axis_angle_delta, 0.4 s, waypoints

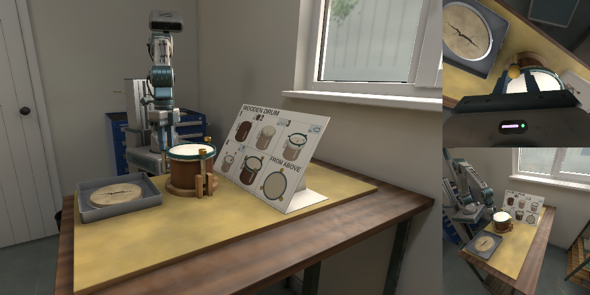R 458 -283 1027, 2 -1 -100, -27 96 -1, 34. Base. Camera 1153 -796 1252, -63 73 -27, 75 66 0

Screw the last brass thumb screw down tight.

position: -0.6 -0.3 -0.1; rotation: -0.01 0.02 1.00 36.6; gripper: 1.7
base: -0.1 0.0 -0.3
